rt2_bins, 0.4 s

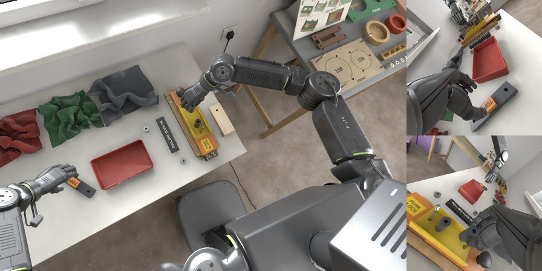R 520 46 129, 0 0 -100, -15 99 0, 17, tips 12 25 104, 17 56 105, 3 54 105, -10 51 103, -23 52 92. L 409 530 81, 0 0 -100, -52 85 0, 44, tips 13 -11 104, 18 -68 105, 3 -67 105, -10 -68 102, -23 -70 92. Base. Camera 244 231 866, 20 -23 -95, -36 -92 15

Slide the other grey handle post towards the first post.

0 128 128 114 128 128 128 248 128 128 128 128 128 128 128 128 128 128 128 128 128 128 128 128 128 128 128 128 128 116 128 128 128 128 128 128 128 128 128 128 128 128 128 128 128 128 128 128
